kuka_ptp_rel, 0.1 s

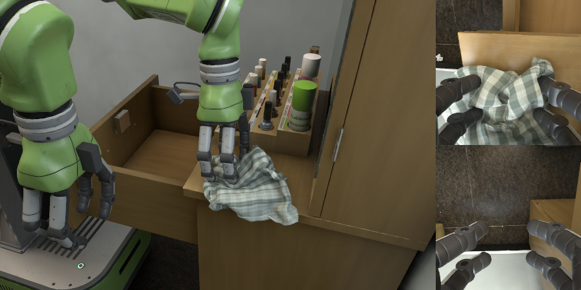R joints 24 -13 63 65 117 151 3, 453 -362 211, 0 0 -100, 0 100 0, 37, tips 19 -27 147, 18 27 147, -18 26 147, -18 -27 146. L joints -35 46 16 35 34 -104 -22, 604 -168 201, 13 -11 -99, 0 99 -11, 54, tips 19 35 147, 18 -35 146, -18 -35 146, -18 35 146. Torso joints 617. Base. Camera 725 -613 564, -24 78 -57, 95 30 1

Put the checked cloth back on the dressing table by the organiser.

R: PTP_REL {A1 0.00, A2 -0.06, A3 0.05, A4 0.03, A5 -0.02, A6 0.02, A7 -0.02}
R: GRIP(37.5)
L: PTP_REL {A1 0.01, A2 -1.55, A3 2.56, A4 1.13, A5 1.44, A6 -2.96, A7 1.46}
L: GRIP(54.5)
